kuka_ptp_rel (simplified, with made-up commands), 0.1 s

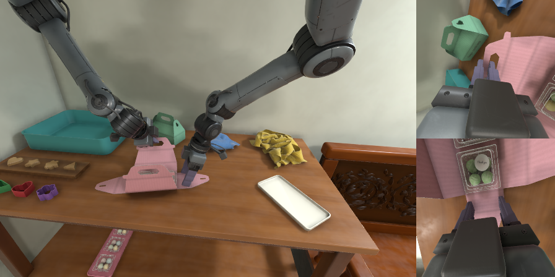R joints 48 23 -104 78 -39 -12 26, 327 -41 17, -11 33 -94, 95 32 0, 57. L joints 65 19 -143 96 17 -71 45, 427 111 99, 76 -1 -65, -64 -21 -74, 13. Torso joints 613. Base. Camera -198 -188 474, 87 12 -48, 16 -99 4

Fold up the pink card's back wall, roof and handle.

R: GRIP(57.2)
L: PTP_REL {A1 -2.62, A2 3.24, A3 7.14, A4 -0.89, A5 -6.83, A6 3.98, A7 -0.10}
L: GRIP(50.0)
